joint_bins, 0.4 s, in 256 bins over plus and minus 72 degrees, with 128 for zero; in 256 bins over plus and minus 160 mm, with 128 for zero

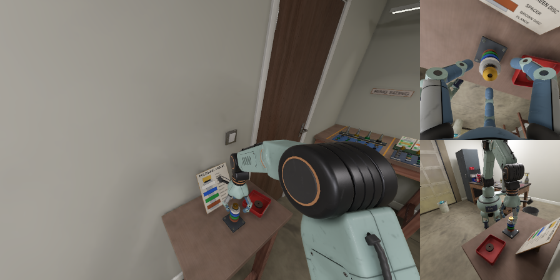R joints -6 26 95 -1 52 72, 509 50 125, 0 0 -100, 40 -92 0, 75, tips 0 -42 147, 42 25 146, -39 21 146. Torso joints 281. Base. Camera 64 204 702, 89 -6 -45, -7 -100 0

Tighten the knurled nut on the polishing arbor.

128 119 130 128 135 128 117 128 129 128 112 120 129 130 127 128 128 128 128 128
